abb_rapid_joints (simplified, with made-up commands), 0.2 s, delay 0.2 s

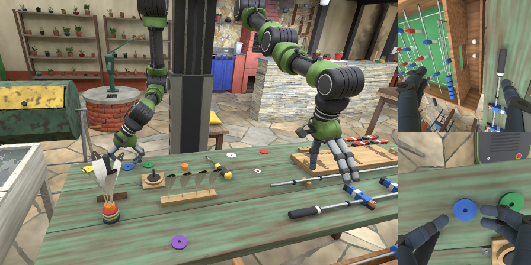R joints 15 -16 106 -39 -79 -103, 349 -363 23, -1 0 -100, -3 100 0, 49, tips 0 -34 130, 12 32 131, -12 32 131. L joints -5 65 20 -8 -102 1, 803 189 238, 41 10 -91, -91 13 -40, 126, tips 0 75 145, 12 -74 147, -12 -74 147. Torso joints 756. Base. Camera 1215 -296 571, -87 24 -42, 24 97 6
T_ROB_R: MoveAbsJ [15.0,-16.0,105.8,-38.8,-79.4,-102.8], v10, fine, tool0;
T_ROB_R: g_MoveTo 48.6;
T_ROB_R: Set_thumb [0.0,-33.6,130.1];
T_ROB_R: Set_index [11.5,32.1,131.3];
T_ROB_R: Set_middle [-11.5,32.1,131.3];
T_ROB_L: MoveAbsJ [-5.1,65.2,20.3,-7.7,-101.8,1.4], v10, fine, tool0;
T_ROB_L: g_MoveTo 126.1;
T_ROB_L: Set_thumb [0.0,75.2,145.4];
T_ROB_L: Set_index [11.5,-74.1,146.5];
T_ROB_L: Set_middle [-11.5,-74.1,146.5];
Set_torso [755.5];
Set_base [0.0,0.0,0.0];

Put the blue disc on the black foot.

T_ROB_R: MoveAbsJ [15.0,-15.9,104.4,-39.0,-78.4,-101.9], v30, fine, tool0;
T_ROB_R: g_MoveTo 48.5;
T_ROB_R: Set_thumb [0.0,-33.7,129.8];
T_ROB_R: Set_index [11.5,32.2,131.2];
T_ROB_R: Set_middle [-11.5,32.2,131.2];
T_ROB_L: MoveAbsJ [-5.1,65.2,20.2,-7.7,-101.7,1.4], v10, fine, tool0;
Set_base [0.1,0.1,0.0];
